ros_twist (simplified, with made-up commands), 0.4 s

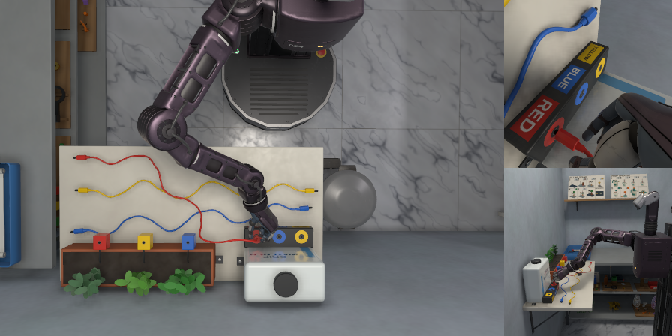R 615 -118 81, 80 -36 -48, 33 93 -14, 12, tips 13 22 104, 12 56 105, 6 37 62, -8 34 55, -18 33 50. Base. Camera 399 -160 1207, 2 2 -100, 0 100 2

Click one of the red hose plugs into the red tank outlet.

twist: {linear: {x: 0.001, y: 0.000, z: 0.001}, angular: {x: 0.00, y: 0.00, z: 0.00}}
gripper: {position: 0.006}
thumb: {thumb_x: 0.000, thumb_y: 0.010, thumb_z: 0.000}
index: {index_x: 0.002, index_y: -0.011, index_z: 0.001}
middle: {middle_x: 0.000, middle_y: 0.000, middle_z: 0.000}
ring: {ring_x: 0.000, ring_y: 0.000, ring_z: 0.000}
little: {little_x: 0.000, little_y: 0.000, little_z: 0.000}
cmd_vel: {linear: {x: 0.000, y: 0.000}, angular: {z: 0.000}}
